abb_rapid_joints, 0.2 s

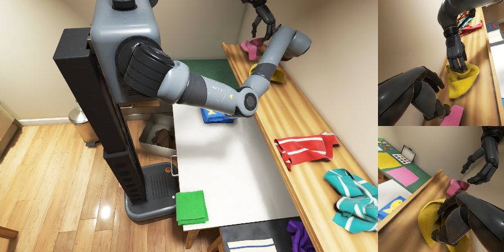R joints 59 16 -33 72 68 -80 -35, 641 46 1219, 0 0 -100, 15 99 0, 39, tips 17 19 124, 26 75 125, 6 75 125, -15 75 121. L joints 99 68 -98 81 132 -50 -36, 674 222 1311, 0 0 -100, -56 83 0, 40, tips 17 -19 123, 26 -75 124, 6 -75 124, -15 -75 121. Torso joints 912. Base. Camera 73 -602 1721, 19 61 -77, 97 -24 5
T_ROB_R: MoveAbsJ [58.6,16.1,-32.9,72.1,68.5,-80.1,-35.0], vmax, fine, tool0;
T_ROB_R: g_MoveTo 39.5;
T_ROB_R: Set_thumb [17.2,19.2,123.7];
T_ROB_R: Set_index [26.1,74.9,124.7];
T_ROB_R: Set_middle [5.6,75.3,124.7];
T_ROB_R: Set_ring [-15.1,75.4,120.9];
T_ROB_L: MoveAbsJ [99.2,67.9,-97.9,80.8,132.2,-50.0,-36.2], vmax, fine, tool0;
T_ROB_L: g_MoveTo 39.7;
T_ROB_L: Set_thumb [17.2,-18.8,123.3];
T_ROB_L: Set_index [26.1,-74.6,124.4];
T_ROB_L: Set_middle [5.6,-75.4,124.3];
T_ROB_L: Set_ring [-15.1,-75.2,121.2];
Set_torso [911.8];
Set_base [0.0,0.0,0.0];

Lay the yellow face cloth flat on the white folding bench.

T_ROB_R: MoveAbsJ [58.7,14.8,-33.6,68.7,69.5,-79.2,-39.6], vmax, fine, tool0;
T_ROB_R: g_MoveTo 39.8;
T_ROB_R: Set_thumb [17.2,18.9,123.8];
T_ROB_R: Set_index [25.7,75.1,124.7];
T_ROB_R: Set_middle [5.6,75.5,124.7];
T_ROB_R: Set_ring [-14.9,75.5,120.9];
T_ROB_L: MoveAbsJ [99.2,67.9,-97.9,80.7,132.3,-50.1,-36.3], vmax, fine, tool0;
T_ROB_L: g_MoveTo 39.8;
T_ROB_L: Set_thumb [17.2,-18.5,123.4];
T_ROB_L: Set_index [26.0,-74.8,124.4];
T_ROB_L: Set_middle [5.6,-75.5,124.3];
T_ROB_L: Set_ring [-15.5,-75.0,121.2];
